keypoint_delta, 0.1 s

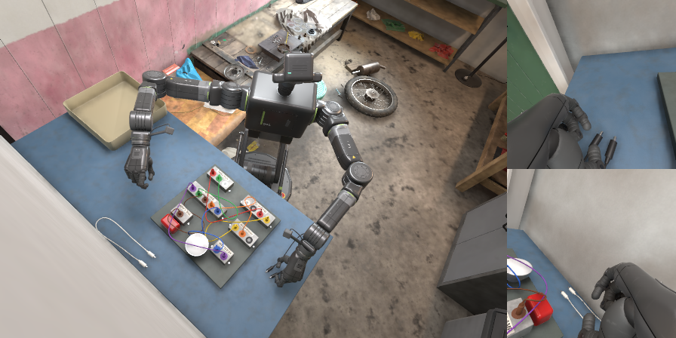R -253 914 467, 16 90 -39, -12 -38 -92, 11, tips 17 28 106, 18 66 108, 6 43 74, -10 40 66, -21 39 59. L 229 1067 211, -39 92 7, 18 0 98, 12, tips 17 -28 106, 17 -66 108, 6 -44 74, -10 -40 66, -21 -39 59. Base. Camera 1103, 11 85 52, 99 -13 0

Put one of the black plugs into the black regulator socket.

R500500500500502504499498496t501500500i499500500m500500500r500500500l501500500 L498514491501501499501501509t500500500i499500500m500500501r500500499l500500500 B500500500
